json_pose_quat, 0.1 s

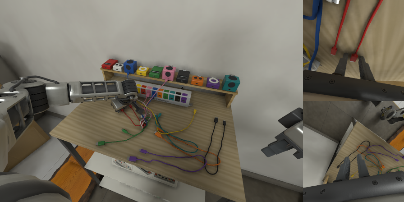R 392 -167 194, 11 14 -98, -78 62 0, 19. L 489 379 16, 20 45 -87, -92 40 0, 29. Base. Head 25 42. Camera 116 35 503, 67 31 -67, 42 -91 0
{"right": {"position": [0.392, -0.167, 0.194], "rotation": [0.080, -0.434, 0.896, 0.039], "gripper": 0.019}, "left": {"position": [0.489, 0.379, 0.016], "rotation": [0.213, -0.528, 0.810, 0.141], "gripper": 0.029}, "base": [0.000, 0.000, 0.000], "head": [0.435, 0.734]}

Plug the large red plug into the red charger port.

{"left": {"gripper": 0.000}}
